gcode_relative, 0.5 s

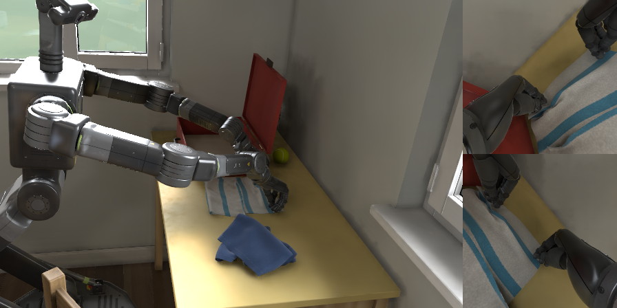R 693 -90 19, 4 1 -100, 94 35 4, 0, tips 13 56 121, 21 51 125, 2 47 124, -13 47 122, -28 49 109. L 695 84 19, 4 -1 -100, -99 15 -4, 0, tips 14 -54 122, 23 -53 126, 4 -47 125, -13 -47 121, -28 -49 110. Base. Camera 225 -1330 818, 22 88 -43, 97 -21 8

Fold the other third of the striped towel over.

T1 G91 G1 X2.6 Y2.3 Z5.8 A-0.5 B0.8 C0.0 S27.6
T1 M100 (thumb) -6.9 -69.7 25.3
T1 M100 (index) 4.4 45.3 14.4
T1 M100 (middle) -1.9 37.5 7.3
T1 M100 (ring) -1.2 28.2 0.5
T1 M100 (little) -1.1 26.1 0.8
T2 G91 G1 X1.8 Y-0.4 Z6.4 A0.5 B0.7 C0.0 S27.2
T2 M100 (thumb) -5.6 66.5 26.5
T2 M100 (index) 4.0 -51.0 13.5
T2 M100 (middle) -2.4 -41.7 8.6
T2 M100 (ring) -2.3 -31.3 1.5
T2 M100 (little) -0.6 -27.4 0.3
